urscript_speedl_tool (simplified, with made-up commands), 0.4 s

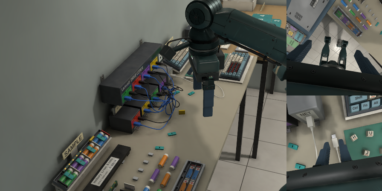R 182 862 1622, -46 87 20, 40 0 91, 24. L 108 450 711, 0 100 0, -6 0 100, 110. Base. Camera 915, -4 52 85, 100 7 0

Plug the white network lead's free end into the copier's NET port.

right: speedl(in_tool([-0.021, 0.003, 0.062, 0.02, 0.00, -0.03]), a=5)
right: rq_move(200)
left: speedl(in_tool([0.000, 0.000, 0.000, 0.00, 0.00, 0.00]), a=5)
left: rq_move(0)
set_base([0.000, 0.000, 0.000])
